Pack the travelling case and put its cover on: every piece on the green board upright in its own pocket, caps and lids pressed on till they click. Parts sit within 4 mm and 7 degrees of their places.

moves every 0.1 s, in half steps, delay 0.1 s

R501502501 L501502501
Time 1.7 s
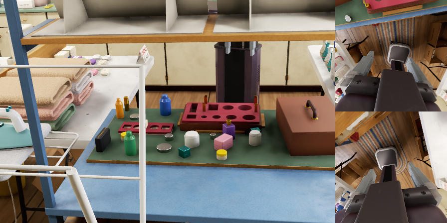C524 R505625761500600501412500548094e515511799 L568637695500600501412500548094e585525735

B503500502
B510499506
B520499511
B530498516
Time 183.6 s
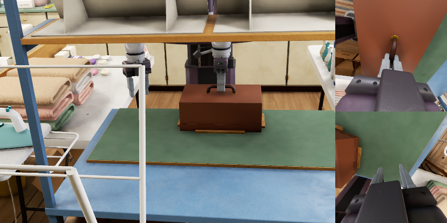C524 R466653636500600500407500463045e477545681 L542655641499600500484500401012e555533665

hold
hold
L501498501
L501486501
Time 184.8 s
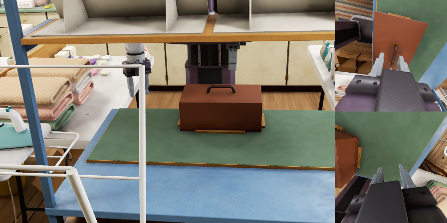C524 R466653636500600500407500463045e477545681 L556632645498600500484500401039e570515680

L524476508
L513490505
L506498503
hold
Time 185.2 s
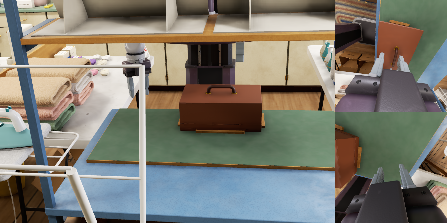C524 R466653636500600500407500463045e477545681 L561627646499600500484500401039e573513683

hold
hold
hold
hold
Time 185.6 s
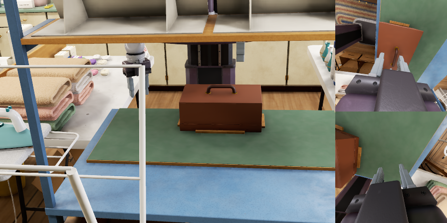C524 R466653636500600500407500463045e477545681 L561627646499600500484500401039e573513683

hold
hold
hold
hold
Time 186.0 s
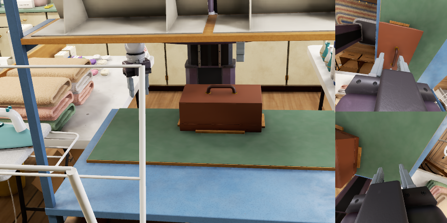C524 R466653636500600500407500463045e477545681 L561627646499600500484500401039e573513683

done
